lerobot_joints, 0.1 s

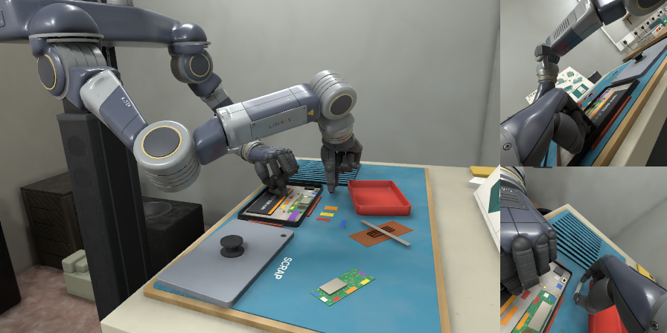R joints 11 64 -55 60 79 -80 -53, 546 22 876, 0 0 -100, 0 100 0, 13, tips 16 28 124, 15 67 125, 7 45 63, -10 43 56, -22 42 51. L joints 59 37 -118 114 -30 -38 62, 446 -27 865, 55 -32 -77, -63 44 -64, 0, tips 21 -44 80, 17 -48 125, 6 -44 75, -10 -40 66, -22 -39 60. Torso joints 527. Base. Camera 683 -716 1140, -40 87 -28, 91 40 -5
{"right_j1.pos": 10.8, "right_j2.pos": 63.6, "right_j3.pos": -55.4, "right_j4.pos": 60.4, "right_j5.pos": 78.6, "right_j6.pos": -80.2, "right_j7.pos": -52.5, "right_grip.pos": 14, "right_thumb_x.pos": 15.8, "right_thumb_y.pos": 27.6, "right_thumb_z.pos": 124.3, "right_index_x.pos": 15.2, "right_index_y.pos": 66.5, "right_index_z.pos": 125.4, "right_middle_x.pos": 6.8, "right_middle_y.pos": 45.0, "right_middle_z.pos": 62.6, "right_ring_x.pos": -10.0, "right_ring_y.pos": 43.2, "right_ring_z.pos": 55.8, "right_little_x.pos": -22.0, "right_little_y.pos": 42.1, "right_little_z.pos": 50.7, "left_j1.pos": 59.2, "left_j2.pos": 36.8, "left_j3.pos": -117.7, "left_j4.pos": 114.4, "left_j5.pos": -29.8, "left_j6.pos": -38.2, "left_j7.pos": 62.2, "left_grip.pos": 0, "left_thumb_x.pos": 21.3, "left_thumb_y.pos": -44.5, "left_thumb_z.pos": 80.3, "left_index_x.pos": 17.2, "left_index_y.pos": -47.8, "left_index_z.pos": 124.5, "left_middle_x.pos": 5.8, "left_middle_y.pos": -43.9, "left_middle_z.pos": 74.5, "left_ring_x.pos": -9.7, "left_ring_y.pos": -40.4, "left_ring_z.pos": 65.9, "left_little_x.pos": -21.8, "left_little_y.pos": -39.3, "left_little_z.pos": 59.9, "t1.pos": 526.8, "forward.pos": 0.0, "left.pos": 0.0, "turn_left.pos": 0.0}

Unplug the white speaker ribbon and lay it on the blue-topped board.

{"right_j1.pos": 11.1, "right_j2.pos": 63.1, "right_j3.pos": -56.6, "right_j4.pos": 60.1, "right_j5.pos": 78.9, "right_j6.pos": -78.9, "right_j7.pos": -53.2, "right_grip.pos": 0, "right_thumb_x.pos": 16.3, "right_thumb_y.pos": 37.0, "right_thumb_z.pos": 121.8, "right_index_x.pos": 16.7, "right_index_y.pos": 57.5, "right_index_z.pos": 122.8, "right_middle_x.pos": 6.8, "right_middle_y.pos": 44.2, "right_middle_z.pos": 63.2, "right_ring_x.pos": -10.2, "right_ring_y.pos": 42.9, "right_ring_z.pos": 55.6, "right_little_x.pos": -21.5, "right_little_y.pos": 41.7, "right_little_z.pos": 51.0, "left_j1.pos": 59.3, "left_j2.pos": 36.5, "left_j3.pos": -118.3, "left_j4.pos": 112.3, "left_j5.pos": -29.7, "left_j6.pos": -37.8, "left_j7.pos": 62.4, "left_grip.pos": 0, "left_thumb_x.pos": 21.4, "left_thumb_y.pos": -44.6, "left_thumb_z.pos": 80.4, "left_index_x.pos": 23.2, "left_index_y.pos": -20.7, "left_index_z.pos": 109.5, "left_middle_x.pos": 5.8, "left_middle_y.pos": -44.0, "left_middle_z.pos": 74.5, "left_ring_x.pos": -9.7, "left_ring_y.pos": -40.6, "left_ring_z.pos": 66.6, "left_little_x.pos": -21.8, "left_little_y.pos": -39.3, "left_little_z.pos": 59.9, "t1.pos": 526.8, "forward.pos": 0.0, "left.pos": -0.1, "turn_left.pos": 0.0}
